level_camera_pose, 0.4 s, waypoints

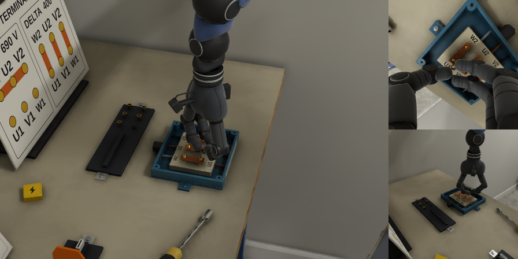R 41 868 1073, 1 100 0, -45 1 89, 1, tips 0 -13 159, 15 12 161, -15 8 159. Base. Camera 1718, 1 60 80, 100 -2 0
R510717518501600500455501589001t500500500i500500500m500500500 B500500500

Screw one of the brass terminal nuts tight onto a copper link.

R509718518500600500449500586000t500502498i500495498
